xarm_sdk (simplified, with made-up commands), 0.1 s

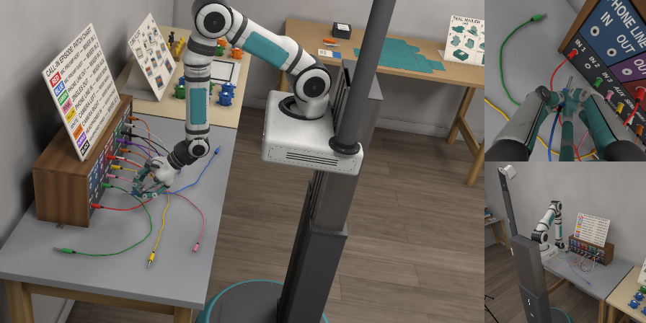R 532 134 109, 67 17 -72, 2 -97 -22, 3, tips 0 -7 143, 9 -2 144, 4 7 144, -4 14 146, -11 -8 145. Camera 221 1493 1169, 0 -84 -55, -99 -8 13
arm.set_servo_cartesian([532.0, 134.4, 109.1, -162.8, -41.3, -10.6])
arm.set_gripper_position(19)
arm.move_thumb(0.0, -7.2, 143.2)
arm.move_index(8.5, -2.2, 144.1)
arm.move_middle(3.8, 6.5, 143.6)
arm.move_ring(-3.9, 14.0, 146.0)
arm.move_little(-11.2, -7.9, 145.0)

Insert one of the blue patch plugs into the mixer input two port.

arm.set_servo_cartesian([553.2, 131.6, 103.0, -163.5, -40.7, -18.6])
arm.set_gripper_position(59)
arm.move_thumb(0.0, 7.4, 132.4)
arm.move_index(-15.6, 5.5, 125.1)
arm.move_middle(-10.1, -13.6, 124.6)
arm.move_ring(8.1, -14.0, 124.0)
arm.move_little(10.9, 10.0, 126.8)
